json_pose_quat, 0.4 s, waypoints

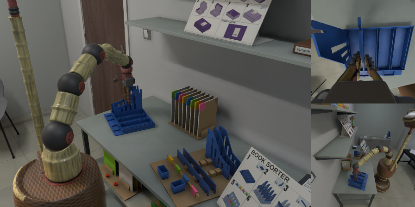R 553 538 111, 0 0 -100, -7 -100 0, 15. Base. Camera -27 -1064 917, 40 81 -44, 90 -44 -1
{"arm": {"position": [0.553, 0.538, 0.111], "rotation": [0.002, -0.999, 0.033, 0.000], "gripper": 0.015}, "base": [0.000, 0.000, 0.000]}

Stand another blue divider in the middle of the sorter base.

{"arm": {"position": [0.504, 0.529, 0.150], "rotation": [0.002, -1.000, 0.024, 0.000]}}
